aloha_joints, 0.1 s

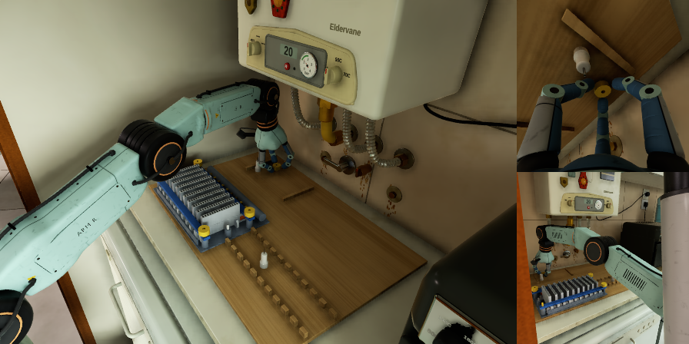R joints -17 50 31 -6 71 10, 707 197 30, 28 4 -96, 95 12 28, 31, tips 0 -23 146, 21 12 147, -21 12 147. Torso joints 105. Base. Camera 119 -526 580, 50 69 -53, 82 -58 1
[-0.294, 0.873, 0.537, -0.106, 1.241, 0.171, 0.22, 0.000, -0.023, 0.146, 0.021, 0.012, 0.147, -0.021, 0.012, 0.147, 0.105, 0.000, 0.000, 0.000]

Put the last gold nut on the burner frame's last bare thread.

[-0.293, 0.877, 0.536, -0.107, 1.238, 0.172, 0.17, 0.000, -0.020, 0.147, 0.016, 0.009, 0.147, -0.016, 0.009, 0.147, 0.105, 0.000, 0.000, 0.000]
